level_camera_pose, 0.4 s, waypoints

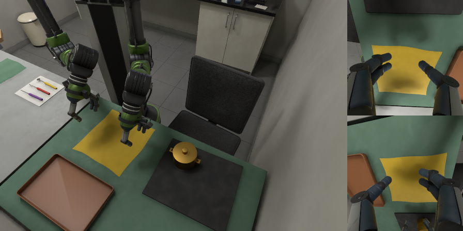R -360 641 528, -5 99 -9, 50 10 86, 58, tips 0 -38 145, 12 37 147, -12 37 147. L -150 670 433, 0 100 0, -50 1 -87, 57, tips 0 38 145, 12 -36 146, -12 -36 146. Base. Camera 779, 0 78 63, 100 0 0
R410660382495599491550510586058t500500500i500500500m500500500 L463668358500600500450501413057t500500500i500500500m500500500 B500500500

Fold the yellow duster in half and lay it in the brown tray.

L458668360500600500450500413058i500499500m500499500
